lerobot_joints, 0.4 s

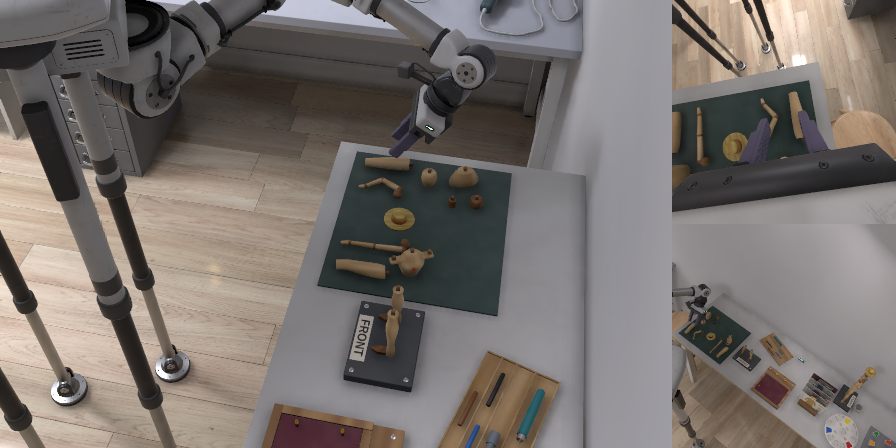R joints -37 102 108 89 61 102 154, 686 -7 91, -52 19 -84, 36 93 -1, 40. Torso joints 632. Base. Camera 342 -1086 1098, 14 66 -74, 98 -21 -1
{"j1.pos": -36.7, "j2.pos": 102.4, "j3.pos": 108.3, "j4.pos": 88.6, "j5.pos": 61.3, "j6.pos": 102.0, "j7.pos": 154.3, "grip.pos": 36, "t1.pos": 631.7, "forward.pos": 0.0, "left.pos": 0.0, "turn_left.pos": 0.0}

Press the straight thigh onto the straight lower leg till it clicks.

{"j1.pos": -37.1, "j2.pos": 101.1, "j3.pos": 110.1, "j4.pos": 86.7, "j5.pos": 62.9, "j6.pos": 103.0, "j7.pos": 156.5, "grip.pos": 36, "t1.pos": 631.7, "forward.pos": -0.1, "left.pos": 0.0, "turn_left.pos": 0.0}
